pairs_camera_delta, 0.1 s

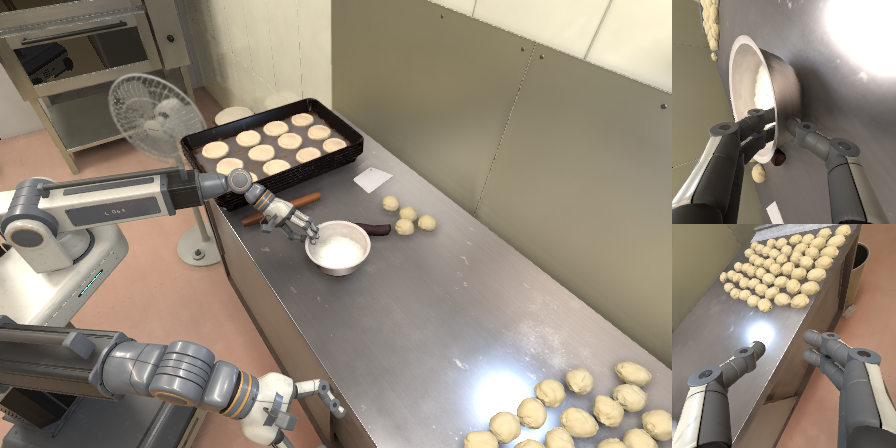R -10 318 600, 77 51 39, -36 84 -40, 41, tips 0 -30 146, 12 29 146, -12 29 146. L -69 41 1077, 75 63 21, -56 43 71, 2, tips 0 10 144, 12 -10 146, -12 -10 147. Camera 854, 0 -70 -72

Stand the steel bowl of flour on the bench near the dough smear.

R: position x=+0 y=+0 z=+0 grip=+1 thumb thumb_x=+0 thumb_y=+0 thumb_z=+0 index index_x=+0 index_y=+0 index_z=+0 middle middle_x=+0 middle_y=+0 middle_z=+0 | L: position x=+0 y=+0 z=+0 grip=-2 thumb thumb_x=+0 thumb_y=-2 thumb_z=-1 index index_x=+0 index_y=+1 index_z=-1 middle middle_x=+0 middle_y=+2 middle_z=-1
